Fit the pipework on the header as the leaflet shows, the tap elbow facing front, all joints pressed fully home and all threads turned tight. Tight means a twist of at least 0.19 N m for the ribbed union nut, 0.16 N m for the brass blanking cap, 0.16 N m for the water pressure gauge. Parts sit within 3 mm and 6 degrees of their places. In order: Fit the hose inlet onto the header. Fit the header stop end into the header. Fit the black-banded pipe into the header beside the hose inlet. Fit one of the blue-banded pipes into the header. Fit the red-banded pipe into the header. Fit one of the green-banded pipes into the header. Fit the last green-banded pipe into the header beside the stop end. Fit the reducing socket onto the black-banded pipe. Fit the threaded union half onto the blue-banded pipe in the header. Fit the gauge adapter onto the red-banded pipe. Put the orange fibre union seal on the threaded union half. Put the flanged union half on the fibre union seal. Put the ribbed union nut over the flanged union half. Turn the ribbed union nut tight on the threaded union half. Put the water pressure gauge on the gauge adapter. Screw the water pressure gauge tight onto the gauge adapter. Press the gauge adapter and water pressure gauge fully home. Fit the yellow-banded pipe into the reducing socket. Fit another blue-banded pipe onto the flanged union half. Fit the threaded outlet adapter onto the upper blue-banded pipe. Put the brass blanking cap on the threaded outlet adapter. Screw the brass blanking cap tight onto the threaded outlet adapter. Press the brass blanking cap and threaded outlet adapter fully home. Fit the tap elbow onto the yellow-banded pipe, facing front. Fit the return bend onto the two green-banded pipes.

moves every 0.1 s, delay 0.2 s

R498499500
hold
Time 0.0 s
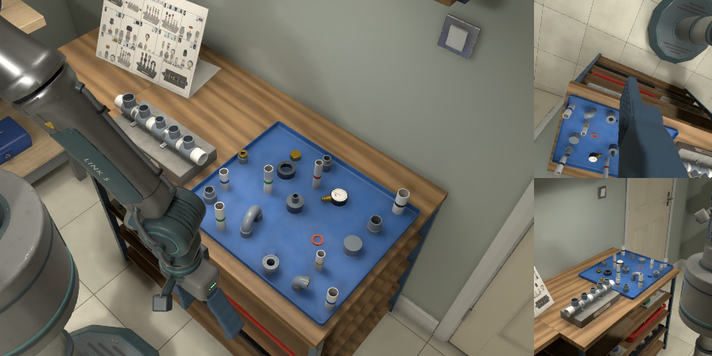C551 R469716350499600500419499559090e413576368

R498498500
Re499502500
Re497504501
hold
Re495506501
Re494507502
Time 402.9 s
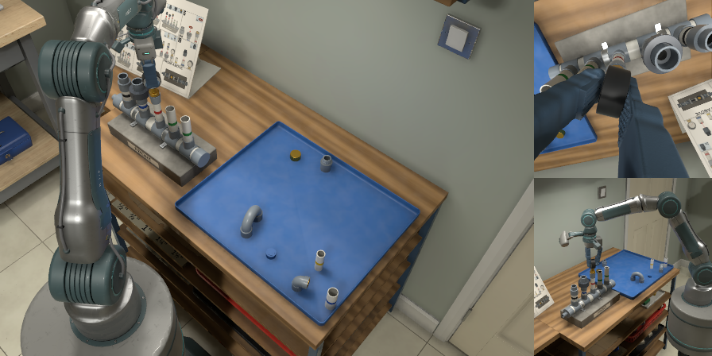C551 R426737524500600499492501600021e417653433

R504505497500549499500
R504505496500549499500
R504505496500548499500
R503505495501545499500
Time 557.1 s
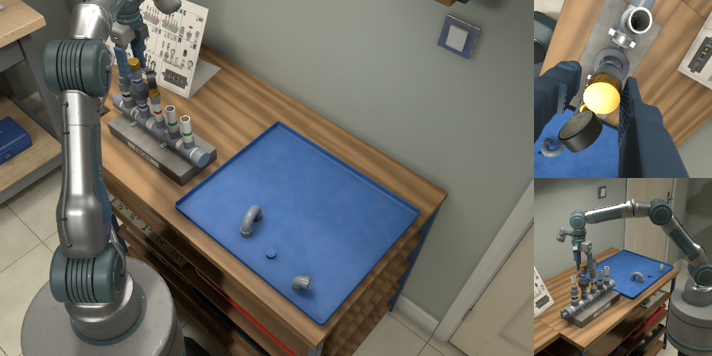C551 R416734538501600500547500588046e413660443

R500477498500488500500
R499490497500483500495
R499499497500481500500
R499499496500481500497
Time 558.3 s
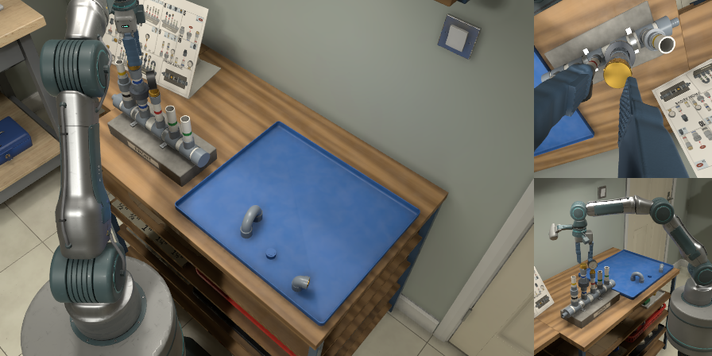C551 R415725536501600499479501598030e413659441

R500499497500481500500
R500499497500481500495
R500498496500481500500
R500498496500481501500
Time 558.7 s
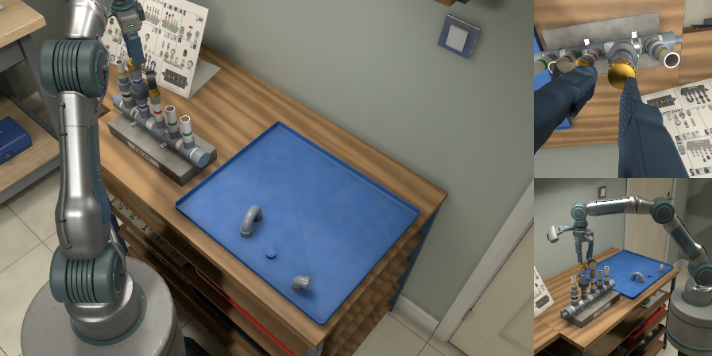C551 R415725535501600499453501588025e413658440

R500498496500480501500
R500499496500480500495
R499499496500481500500
R499499496500481500500
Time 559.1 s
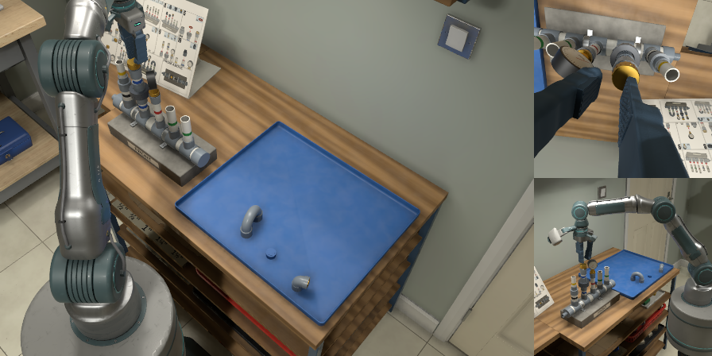C551 R415725534501600499431501572020e413657439

R500498497500481500500
R500498497500481500495
R499498497500481500500
R499499496500482500500
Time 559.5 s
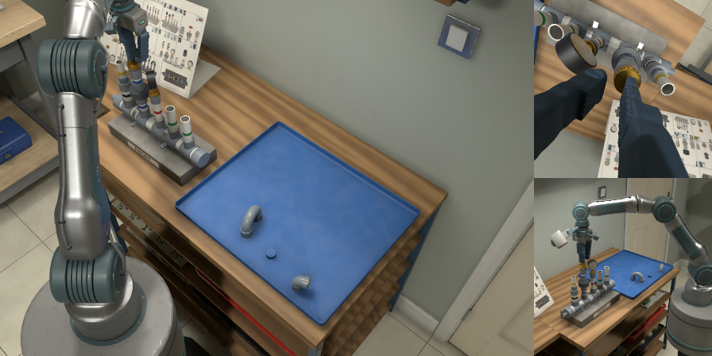C551 R415725533501600499414501551015e413657439

R500500496500486500500
R500502497500491500500
hold
hold
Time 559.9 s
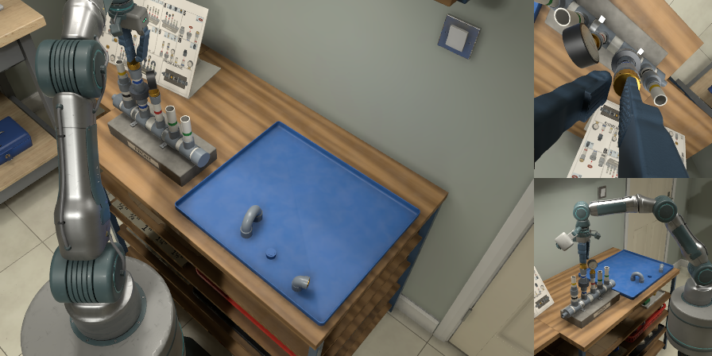C551 R414726533501600499405501532015e413656438

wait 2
R500501499
R500504499
R500505498
R500505498
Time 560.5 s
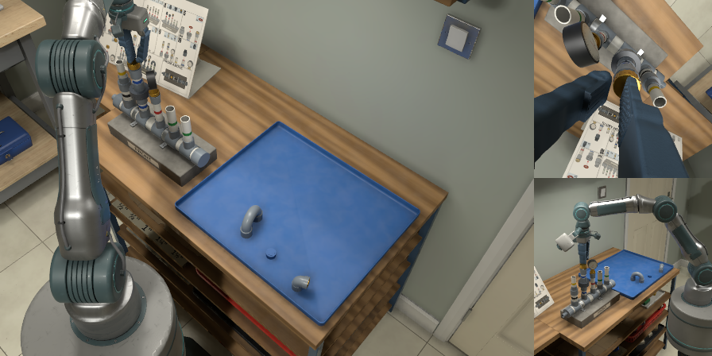C551 R414727533501600499405501532015e413657438

R500506497
R500510497500503501500
R500514496500519501500
R500517496499537500500
